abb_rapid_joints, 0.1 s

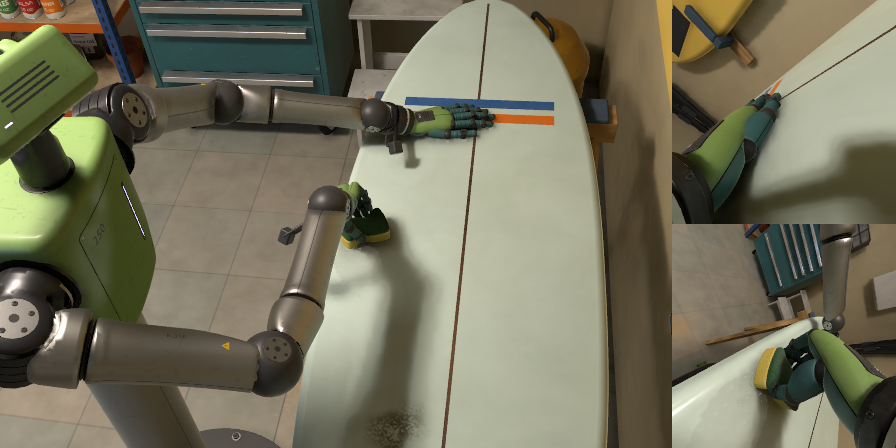R joints 68 -6 -89 79 67 -46 -35, 439 278 911, 37 15 -92, -37 93 0, 34, tips 15 16 125, 21 66 126, 4 65 126, -13 64 122, -28 58 109. L joints 22 54 -27 63 33 -13 29, 637 592 832, 44 11 -89, -86 -22 -45, 28, tips 49 -106 74, 27 -143 97, 4 -153 101, -18 -145 97, -39 -123 85. Camera 625 -769 2075, -14 66 -73, 99 10 -10
T_ROB_R: MoveAbsJ [67.5,-5.9,-88.9,78.8,66.5,-45.8,-34.7], vmax, fine, tool0;
T_ROB_R: g_MoveTo 34.2;
T_ROB_R: Set_thumb [15.3,16.2,125.5];
T_ROB_R: Set_index [21.2,65.9,126.2];
T_ROB_R: Set_middle [3.9,64.9,126.2];
T_ROB_R: Set_ring [-12.6,64.4,122.4];
T_ROB_R: Set_little [-27.7,58.4,109.3];
T_ROB_L: MoveAbsJ [22.3,54.1,-27.3,63.0,33.1,-13.2,29.5], vmax, fine, tool0;
T_ROB_L: g_MoveTo 27.8;
T_ROB_L: Set_thumb [49.2,-105.6,74.2];
T_ROB_L: Set_index [26.9,-143.4,96.6];
T_ROB_L: Set_middle [4.4,-153.2,101.2];
T_ROB_L: Set_ring [-17.6,-144.9,97.2];
T_ROB_L: Set_little [-39.4,-122.9,84.8];

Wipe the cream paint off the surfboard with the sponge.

T_ROB_R: MoveAbsJ [67.4,-2.8,-88.6,80.4,67.9,-45.7,-36.6], vmax, fine, tool0;
T_ROB_R: g_MoveTo 18.9;
T_ROB_R: Set_thumb [15.2,27.6,124.2];
T_ROB_R: Set_index [20.8,60.3,124.9];
T_ROB_R: Set_middle [4.1,60.9,124.6];
T_ROB_R: Set_ring [-12.2,61.5,121.5];
T_ROB_L: MoveAbsJ [23.5,54.1,-29.7,61.9,34.8,-14.1,28.7], vmax, fine, tool0;
T_ROB_L: g_MoveTo 13.1;
T_ROB_L: Set_thumb [49.6,-105.1,74.5];
T_ROB_L: Set_index [26.7,-138.4,102.5];
T_ROB_L: Set_middle [4.4,-148.2,107.2];
T_ROB_L: Set_ring [-17.3,-141.8,100.6];
